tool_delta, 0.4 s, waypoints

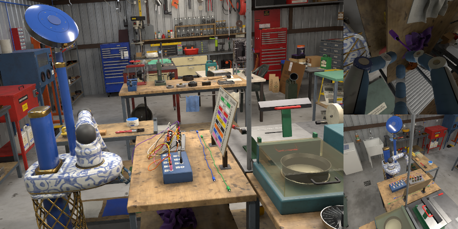R -372 1016 1982, 61 74 -29, 67 -68 -31, 18, tips 0 -17 147, 15 9 147, -15 9 147. Base. Camera 1685, -2 27 96, 100 7 0

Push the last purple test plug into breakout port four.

R509477568500500500499t500499500i500501500m499500501
